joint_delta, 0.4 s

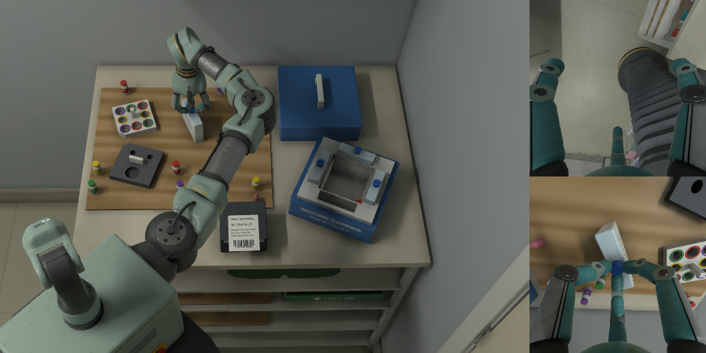R joints 94 78 -100 75 -119 101 128, 424 -616 940, 0 0 -100, 95 30 0, 13, tips 0 -18 145, 13 8 144, -9 5 144. L joints 106 22 -89 104 -112 114 -46, 449 56 1085, 0 0 -100, 0 -100 0, 142, tips 0 82 147, 71 -41 147, -71 -41 147. Torso joints 380. Base. Camera -449 110 2362, 34 -42 -84, -74 -67 4

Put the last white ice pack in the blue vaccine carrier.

R552552506560451577457487t500519489i476485483m522487483 L500500501502500500501500 B500500500
